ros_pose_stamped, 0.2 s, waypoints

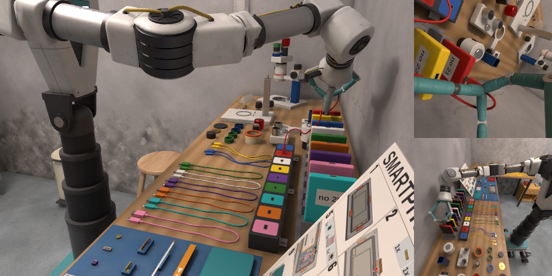R 725 162 188, 0 76 -65, 11 65 75, 0, tips 0 -5 164, 6 1 168, -8 2 168. Base. Camera 611 -766 409, -23 90 -36, 97 25 -1
pose: {position: {x: 0.7245, y: 0.1622, z: 0.1883}, orientation: {x: -0.050, y: -0.908, z: -0.415, w: 0.022}}
gripper: {position: 0.0000}
thumb: {thumb_x: 0.0000, thumb_y: -0.0049, thumb_z: 0.1639}
index: {index_x: 0.0058, index_y: 0.0010, index_z: 0.1684}
middle: {middle_x: -0.0075, middle_y: 0.0022, middle_z: 0.1675}
base: {forward: 0.0000, left: 0.0000, turn_left: 0.000}

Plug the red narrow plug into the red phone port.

pose: {position: {x: 0.7261, y: 0.1654, z: 0.1861}, orientation: {x: -0.050, y: -0.908, z: -0.415, w: 0.022}}
thumb: {thumb_x: 0.0000, thumb_y: 0.0003, thumb_z: 0.1615}
index: {index_x: -0.0085, index_y: -0.0049, index_z: 0.1592}
middle: {middle_x: 0.0048, middle_y: -0.0030, middle_z: 0.1602}
base: {forward: 0.0000, left: 0.0001, turn_left: 0.000}
